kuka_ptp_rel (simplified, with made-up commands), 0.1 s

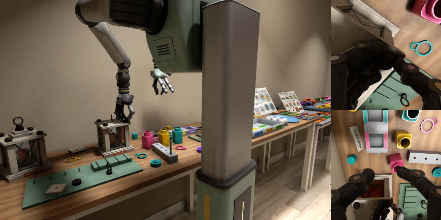R joints 114 39 -119 115 -70 11 -13, 478 -200 323, -1 0 -100, -100 7 1, 29, tips 0 -24 145, 23 102 129, 0 23 146, -23 101 131. L joints 106 2 -137 94 -43 13 -155, 504 33 188, 0 0 -100, -91 -41 0, 22, tips 0 19 144, 23 -12 145, 0 -21 147, -23 -12 145. Torso joints 927. Base. Camera -416 543 426, 74 -65 -18, -66 -75 -2

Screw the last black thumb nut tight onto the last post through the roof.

R: PTP_REL {A1 -0.12, A2 -0.01, A3 -0.06, A4 -0.01, A5 0.09, A6 -0.14, A7 0.00}
R: GRIP(29.8)
L: PTP_REL {A1 -2.67, A2 1.94, A3 4.14, A4 -0.75, A5 -4.63, A6 -2.12, A7 9.67}
L: GRIP(24.5)
L: SET_thumb({thumb_x 0.0, thumb_y 2.4, thumb_z 0.2})
L: SET_index({index_x 0.0, index_y -1.8, index_z 0.0})
L: SET_middle({middle_x 0.0, middle_y -1.0, middle_z 0.0})
L: SET_ring({ring_x 0.0, ring_y -1.3, ring_z 0.0})
SET_torso({t1 1.2})
